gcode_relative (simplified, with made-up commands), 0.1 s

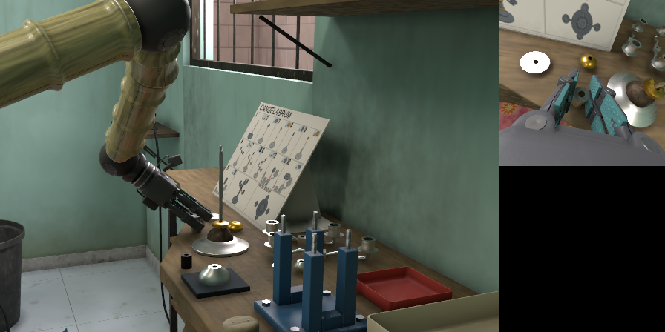R 749 178 856, 75 -17 -64, -22 -98 0, 23. Camera 282 -1122 1259, 41 89 -20, 91 -41 1

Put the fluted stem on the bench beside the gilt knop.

G91 G1 X0.0 Y0.0 Z0.0 A0.0 B0.0 C0.0 S40.8
